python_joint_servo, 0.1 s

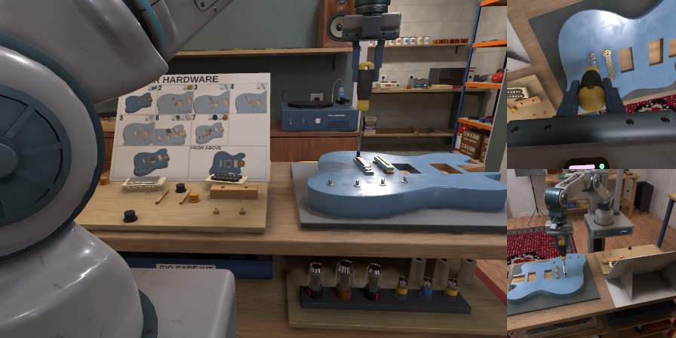R joints 36 51 6 42 -4 88 -22, 612 -352 1116, 0 0 -100, -18 -98 0, 31. Torso joints 546. Camera -96 -152 1134, 95 7 -31, 7 -100 -2
arm.servo_j([0.636, 0.888, 0.104, 0.727, -0.067, 1.542, -0.381])
arm.gripper.move(0.031)
torso.move(0.546)

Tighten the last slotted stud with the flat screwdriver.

arm.servo_j([0.623, 0.889, 0.053, 0.727, -0.019, 1.541, -0.111])
arm.gripper.move(0.022)
